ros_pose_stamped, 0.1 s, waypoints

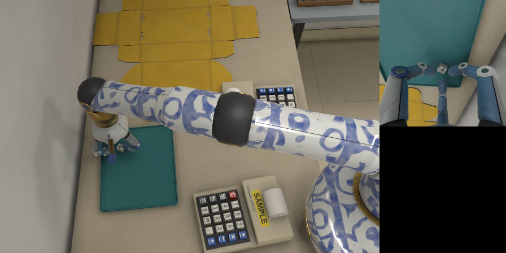R 668 -220 30, 0 0 -100, 92 -39 0, 25, tips 0 -21 133, 18 10 132, -17 10 133. Base. Camera 454 247 974, 2 -48 -88, -100 4 -4
pose: {position: {x: 0.6675, y: -0.2199, z: 0.0295}, orientation: {x: 0.833, y: 0.553, z: -0.001, w: 0.002}}
gripper: {position: 0.0248}
thumb: {thumb_x: 0.0000, thumb_y: -0.0208, thumb_z: 0.1328}
index: {index_x: 0.0178, index_y: 0.0101, index_z: 0.1324}
middle: {middle_x: -0.0173, middle_y: 0.0099, middle_z: 0.1326}
base: {forward: 0.0000, left: 0.0000, turn_left: 0.000}

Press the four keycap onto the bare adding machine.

pose: {position: {x: 0.6673, y: -0.2208, z: 0.0267}, orientation: {x: 0.833, y: 0.553, z: -0.001, w: 0.002}}
gripper: {position: 0.0242}
thumb: {thumb_x: 0.0000, thumb_y: -0.0207, thumb_z: 0.1328}
index: {index_x: 0.0179, index_y: 0.0101, index_z: 0.1323}
middle: {middle_x: -0.0168, middle_y: 0.0099, middle_z: 0.1325}
base: {forward: 0.0000, left: 0.0001, turn_left: 0.000}
